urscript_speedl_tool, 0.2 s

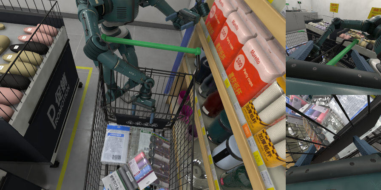R 95 818 475, -2 85 -52, -82 28 50, 108. L 224 440 836, -80 15 -57, -56 12 82, 110. Camera 1601, 9 79 61, 99 -12 0

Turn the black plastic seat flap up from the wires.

speedl(in_tool([-0.042, 0.023, -0.065, 0.11, 0.08, -0.20]), a=5) # right
rq_move(6) # right
speedl(in_tool([0.000, 0.000, 0.000, 0.00, 0.00, 0.00]), a=5) # left
rq_move(0) # left
